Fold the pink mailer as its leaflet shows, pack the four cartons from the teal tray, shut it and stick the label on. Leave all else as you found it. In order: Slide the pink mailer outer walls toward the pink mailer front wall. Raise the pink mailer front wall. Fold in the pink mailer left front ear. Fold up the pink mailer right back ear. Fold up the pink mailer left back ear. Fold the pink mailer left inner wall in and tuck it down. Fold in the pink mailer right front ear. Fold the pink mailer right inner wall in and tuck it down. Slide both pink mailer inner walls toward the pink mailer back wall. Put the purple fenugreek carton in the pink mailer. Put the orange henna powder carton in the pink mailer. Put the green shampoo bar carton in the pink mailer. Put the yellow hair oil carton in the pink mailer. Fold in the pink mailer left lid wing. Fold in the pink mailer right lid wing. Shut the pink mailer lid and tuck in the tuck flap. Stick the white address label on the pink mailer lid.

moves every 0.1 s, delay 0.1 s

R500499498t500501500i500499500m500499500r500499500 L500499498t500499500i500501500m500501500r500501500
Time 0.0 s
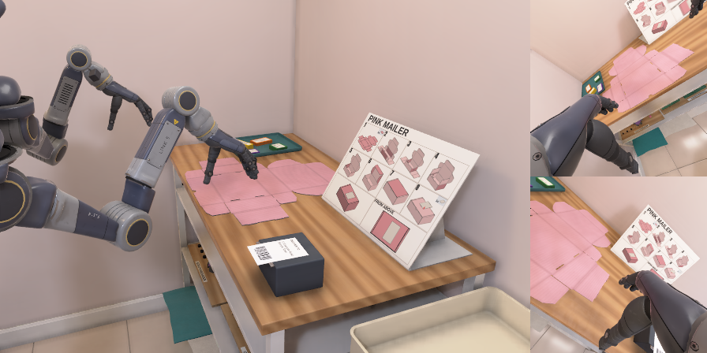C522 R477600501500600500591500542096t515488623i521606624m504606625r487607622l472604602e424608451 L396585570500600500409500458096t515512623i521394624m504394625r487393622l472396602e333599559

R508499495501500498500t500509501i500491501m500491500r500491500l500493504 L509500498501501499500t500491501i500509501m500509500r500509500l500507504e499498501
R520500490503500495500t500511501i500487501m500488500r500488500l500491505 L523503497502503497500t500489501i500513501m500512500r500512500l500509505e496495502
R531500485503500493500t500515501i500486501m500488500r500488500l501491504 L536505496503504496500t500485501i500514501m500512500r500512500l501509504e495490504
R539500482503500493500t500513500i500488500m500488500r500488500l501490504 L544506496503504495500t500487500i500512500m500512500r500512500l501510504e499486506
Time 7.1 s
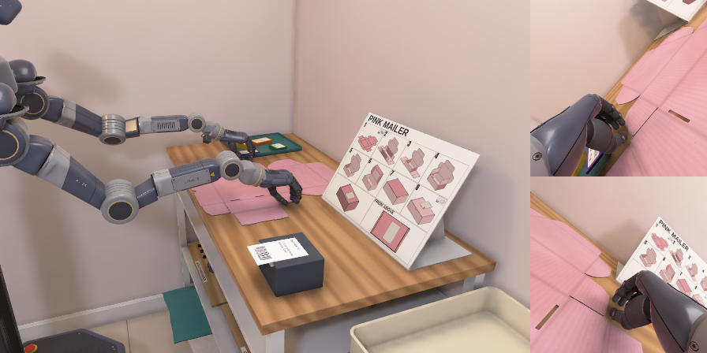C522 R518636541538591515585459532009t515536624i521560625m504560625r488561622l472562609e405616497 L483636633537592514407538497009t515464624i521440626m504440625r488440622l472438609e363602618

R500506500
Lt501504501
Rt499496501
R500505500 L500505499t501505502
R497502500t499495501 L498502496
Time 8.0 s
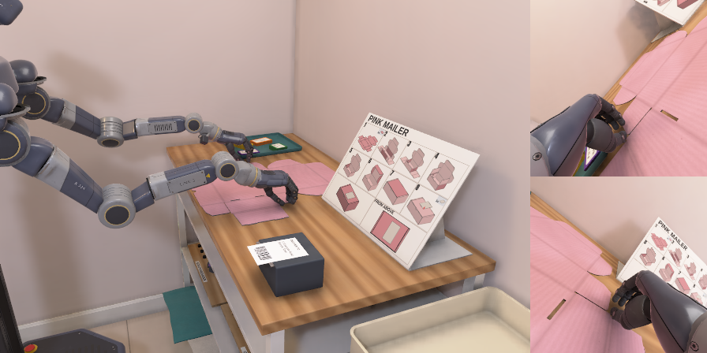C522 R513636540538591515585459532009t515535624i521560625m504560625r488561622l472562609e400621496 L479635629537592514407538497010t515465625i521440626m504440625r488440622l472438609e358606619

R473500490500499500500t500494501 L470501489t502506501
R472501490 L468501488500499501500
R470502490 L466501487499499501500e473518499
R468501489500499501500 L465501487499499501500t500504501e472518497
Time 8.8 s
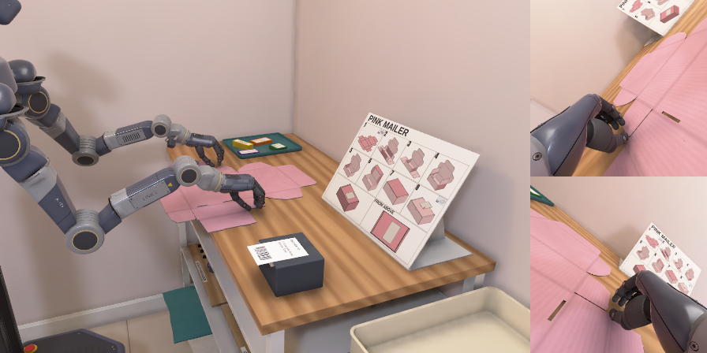C522 R488635531538591516584459535011t515533625i521560625m504560625r488561622l472562609e382634488 L451635620537592515408538495011t516466625i521440626m504440625r488440622l472438609e334623615

R484502494500499501500t500497501 L481501493
R491502497 L489501496t500503500
Rt500497500 L496501498
R499501499 Lt499503501
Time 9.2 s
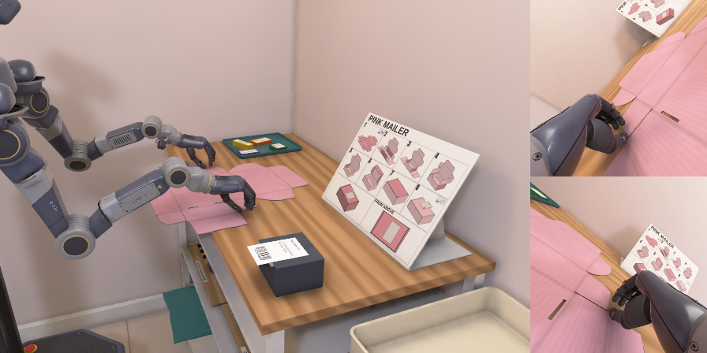C522 R484636530537591516584459535010t516534624i521560625m504560625r488561622l472562609e379635486 L446635618536592515408538494011t515466624i521440626m504440625r488440622l472438609e330625613

hold
Rt499496501
Le503507490
Le506513480
Le507513477
Le507511478
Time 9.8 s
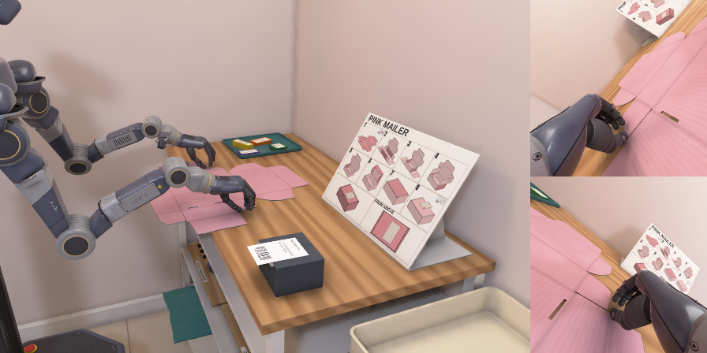C522 R484636530537591516584459535010t515534624i521560625m504560625r488561622l472562609e379635486 L446635618536592515407538494011t515466625i521440626m504440625r488440622l472438609e333629606

Rt499496501 Le508510479
Le508509479
Lt500503500e508507480
Le508506481
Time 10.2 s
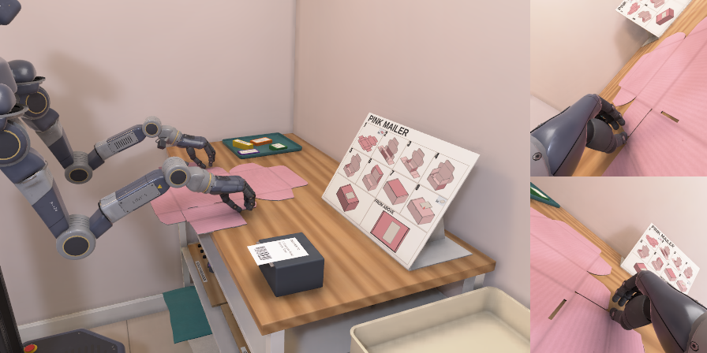C522 R484636530537591516584460535010t515534624i521560625m504560625r488561622l472562609e379636486 L446635618536592515407537494011t515466625i521440626m504440625r488440622l472438609e336633597

Lt501502500e508505482
hold
Rt498495501 Le503501493
Lt501502501
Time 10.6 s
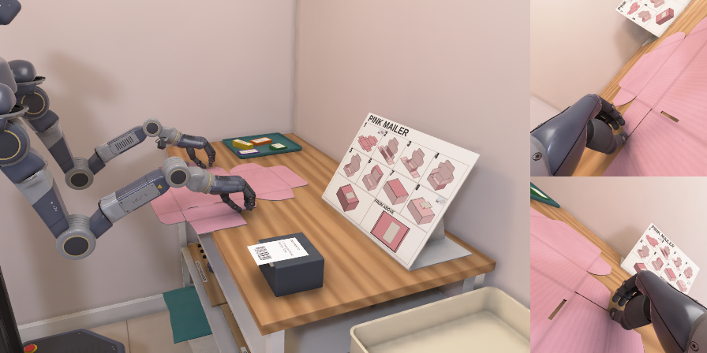C522 R484636530537591516584460535010t515534624i521560625m504560625r488561622l472562609e379635486 L446635618536592515407537494011t515466624i521440626m504440625r488440622l472438609e338634592

hold
hold
R499494499t498489501i500505500m500505500r500505500l500505500 L499494499t500512501i500491500m500491500r500491500l500491500
R499487499499499500500 L498486498t501524500i500483500m500485500r500483500l500485501
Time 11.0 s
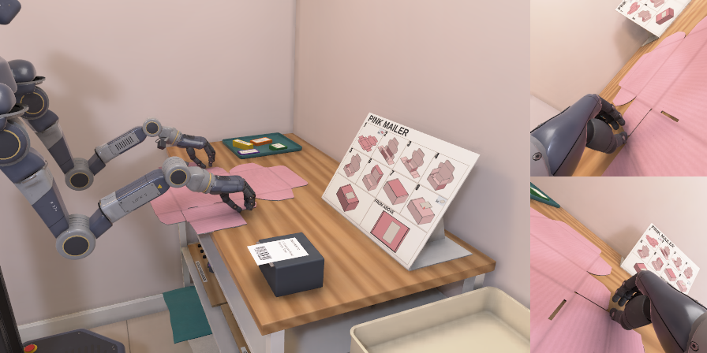C522 R484635530537592516584460535011t515534624i521560625m504560626r488561622l472562609e379635486 L446635618536592515407537494011t515466624i521440626m504440626r488440622l472438609e338634592

R499485500498492500500t500492500 L493478493500498498500t500529499i500476500m500480500r500477500l500477501
R497487502496486501500t501501499 L486475485499497496500t500523499i500477500m500478500r500482501l500477499
R494488505495483502500t502504499 L478477474499497495500t499512500m500483500r500485500l501485498
R491489508495482502500 L473481465499497496500r500491499l501493498
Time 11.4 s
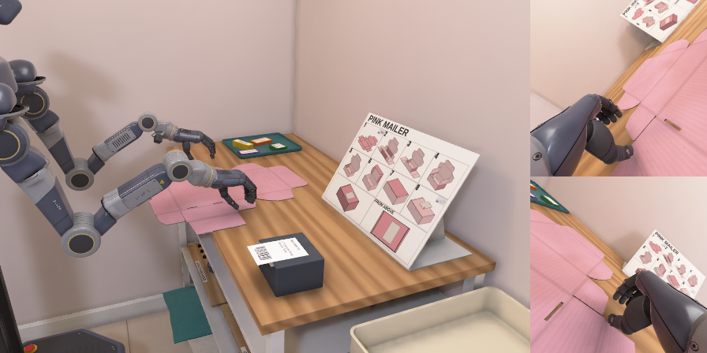C522 R483631530534592517580462546025t514524625i521564625m504564626r488565622l472567609e383634487 L443628615538591515409540492060t516494624i521417626m504420626r487418622l472414610e338635591

R488492510495482502500t501503500 L471487460499497496500
R487494512495482503500 L471491459499498496500t500499500
R486495514495482503500 L471494459499498496500
R485497514495483502500 L471496458499497496500
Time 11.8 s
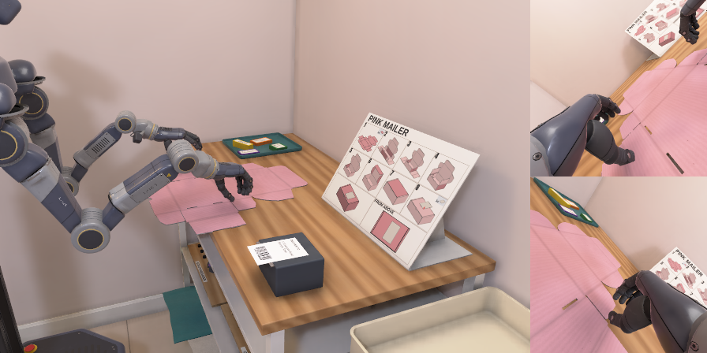C522 R477627535525595517563470572021t515529624i521565625m504565626r488565622l472567609e391630488 L430621596544588516412546487073t515497625i521410626m504410626r487409621l473408608e325640577

R485498514495483502500 L471498458499497496500
R484498514495483502500 L471500458499497496500
R484499514495483503500 L472503458499497496500
R485500515496482503500 L473508459499498496500
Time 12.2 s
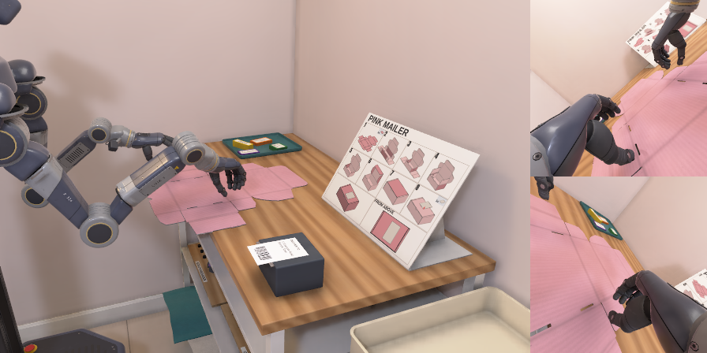C522 R471626542518597515543478588020t515529624i521565625m504565626r488565622l472567609e396627489 L417620578549585517417552482072t515497625i521410626m504410626r487409621l473408608e307640565

R485501515496482502500 L477518463499497496500
R485501515495483502500 L481527468499497496500e450480476
R485502515495483503500 L489533478499497496500
R485503514495482503500 L496533489499498496500
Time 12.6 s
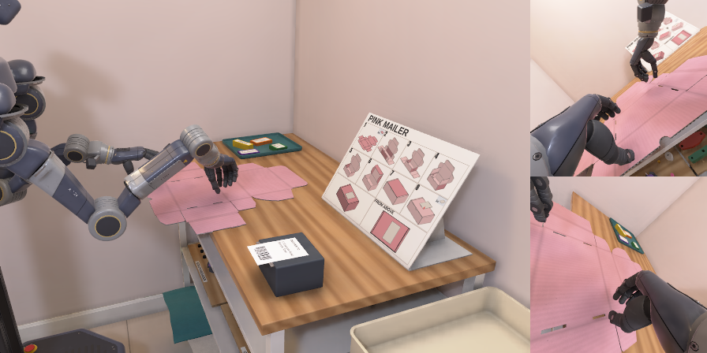C522 R465627548511599512521486597020t515529624i521565625m504565626r488565622l472567609e399624491 L409628564553583518420556478072t515497625i521410626m504410626r487409621l473408608e290634558

R487504513495482502500 L499521496
R488505512495483502500 L500508499
R490506510495483502500
R492507508495483502500
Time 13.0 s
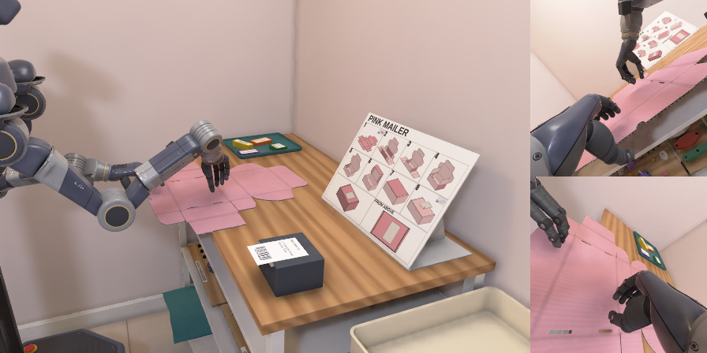C522 R458629554504600506491495599020t515529624i521565625m504565626r488565622l472567609e405618494 L408637561556581518423559476072t515497625i521410626m504410626r487409621l473408608e283629553

R494509505495483502500
R496510503495484502500
R498511501497490501500 L499499500
R499512500 L500499500
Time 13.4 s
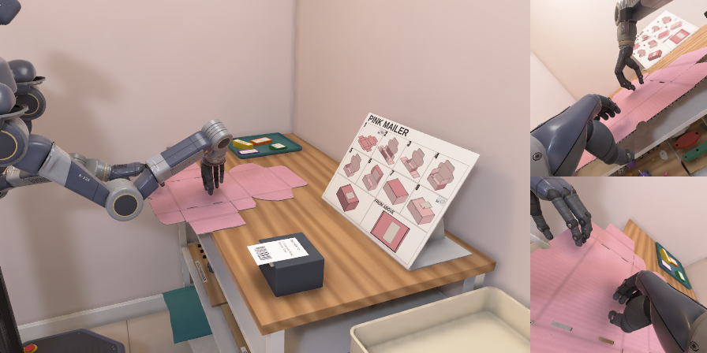C522 R456634556501600498467502595020t515529624i521565625m504565626r488565622l472567609e409613496 L408637561556581518423559476072t515497625i521410626m504410626r487409621l473408608e283630553

R499512500 L506499503
R499512499 L514499506
R499512499 L518499508
R500512499499500501500m500501500 L518498508
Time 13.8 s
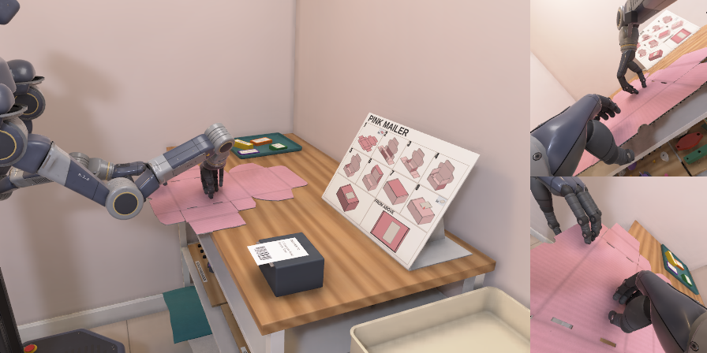C522 R456636556501600499466501594020t515529624i521564625m504564625r488565622l472567609e409613496 L412636563556581518423559476072t515497625i521410626m504410626r487409621l473408608e290633556

L511486505499499501500
Ri500502501 L505474503499499502500
L508468503499500504500t501494501
L514468505498500505500t501493501
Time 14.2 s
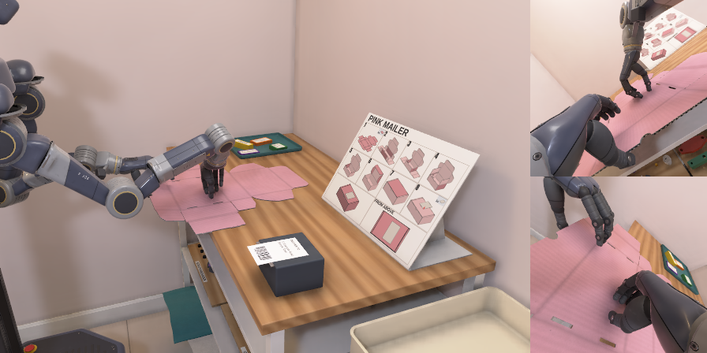C522 R456636556501600499466501594020t515529624i521564625m504565625r488565622l472567609e409613496 L416630565553583517421556474077t514502624i521410626m504410626r487409621l473408608e302638563

L520472508498501505500t501492501
Ri500503501 L525477511498501506500t501492501
Rt499501500 L529484512499500506500t501491501
L532491513499500505500
